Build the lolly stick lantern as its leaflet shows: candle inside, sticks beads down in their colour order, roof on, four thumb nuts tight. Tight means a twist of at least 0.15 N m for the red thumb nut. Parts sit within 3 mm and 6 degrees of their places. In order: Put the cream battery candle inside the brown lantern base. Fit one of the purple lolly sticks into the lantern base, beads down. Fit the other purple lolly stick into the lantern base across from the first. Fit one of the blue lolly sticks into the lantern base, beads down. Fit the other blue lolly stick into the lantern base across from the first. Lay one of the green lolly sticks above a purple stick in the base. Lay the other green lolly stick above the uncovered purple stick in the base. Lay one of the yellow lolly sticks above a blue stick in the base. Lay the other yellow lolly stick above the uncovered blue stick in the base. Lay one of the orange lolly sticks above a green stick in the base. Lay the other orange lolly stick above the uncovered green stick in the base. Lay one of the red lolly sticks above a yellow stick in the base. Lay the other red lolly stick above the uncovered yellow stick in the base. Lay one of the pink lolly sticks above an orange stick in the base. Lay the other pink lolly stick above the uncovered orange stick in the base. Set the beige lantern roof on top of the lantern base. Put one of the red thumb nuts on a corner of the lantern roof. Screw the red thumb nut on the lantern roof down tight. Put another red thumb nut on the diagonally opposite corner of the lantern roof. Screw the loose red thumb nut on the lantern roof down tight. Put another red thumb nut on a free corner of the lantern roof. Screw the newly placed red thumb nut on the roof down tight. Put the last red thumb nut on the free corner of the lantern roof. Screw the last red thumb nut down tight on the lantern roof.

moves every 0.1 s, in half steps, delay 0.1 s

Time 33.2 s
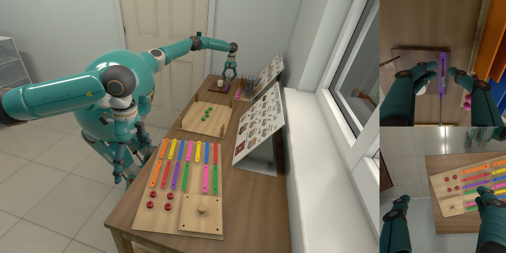C535 R463606358500600500531500595126t500425646i512574647m488574647e391568363 L580649629500600500595500468023t500521646i512481647m488480647e510582605

L492416480
L482446454
L473478430500498502500
L466494414
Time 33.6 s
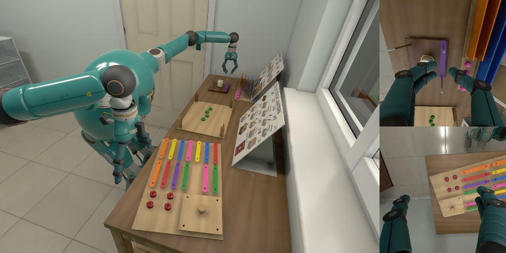C535 R463606358500600500531500595126t500425646i512574647m488574647e391568363 L577634621500600501595500469023t500521646i512481647m488480647e504575608

L463498405498496502500
L462500401
L460500401498498500500
L460500401500498500500
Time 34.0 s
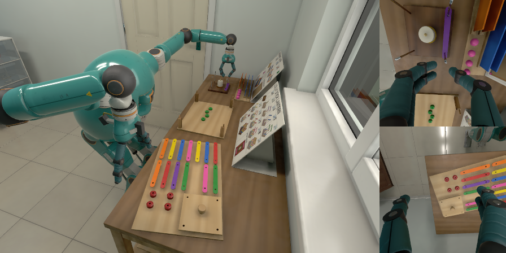C535 R463606358500600500531500595126t500425646i512574647m488574647e391568363 L569633601500600500596500471023t500521646i512481647m488480647e496573613

L462500401500496502500
L462502399
L462502399498498502500
L460500401498498502500
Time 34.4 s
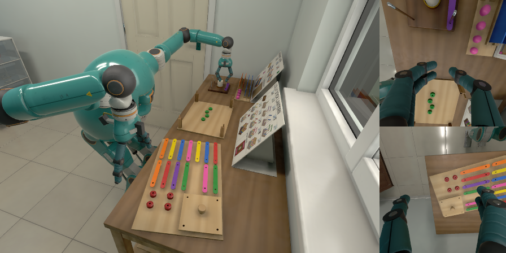C535 R463606358500600500531500595126t500425646i512574647m488574647e391568363 L560634578500600501596500473023t500521646i512481647m488480647e494572614

L460500401498496502500e519492483
L462500401
L462498399500498500500
L460502401500498502500
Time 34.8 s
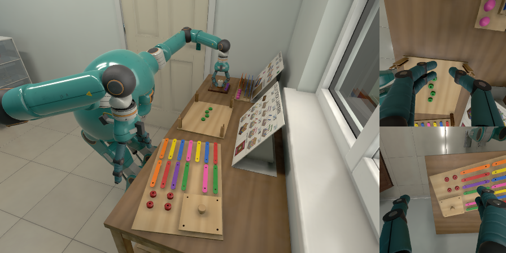C535 R463606358500600500531500595126t500425646i512574647m488574647e391568363 L552633557500600500597500475023t500521646i512481647m488480647e498570611

L460502401498498502500
L462502401498496500500
L462500401500496500500e549486448
L462500401e550484440
